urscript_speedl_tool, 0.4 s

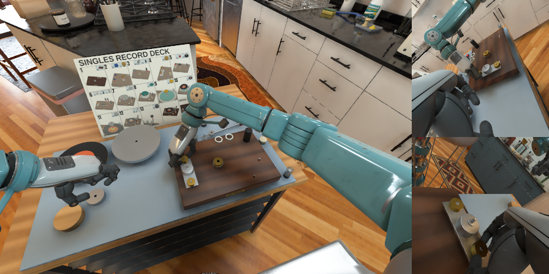R -71 501 337, 0 100 -1, -70 0 -72, 11, tips 17 28 106, 18 65 108, 6 43 73. L -241 387 179, -1 100 0, -74 0 -68, 19, tips 17 -23 106, 17 -70 108, 6 -44 74. Base. Head -18 49. Camera 561, 0 75 66, 100 0 0

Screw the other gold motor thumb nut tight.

speedl(in_tool([-0.002, 0.002, 0.000, -0.01, -0.02, 0.02]), a=5) # right
rq_move(255) # right
set_thumb([0.001, 0.011, -0.006]) # right
set_index([0.002, -0.016, -0.009]) # right
set_middle([0.002, -0.001, -0.009]) # right
speedl(in_tool([0.000, 0.000, 0.000, 0.00, 0.00, 0.00]), a=5) # left
rq_move(205) # left
set_thumb([0.000, 0.000, 0.000]) # left
set_index([0.000, 0.000, 0.000]) # left
set_middle([0.000, 0.000, 0.000]) # left
set_base([0.000, 0.000, 0.000])
set_head([0.00, 0.00])
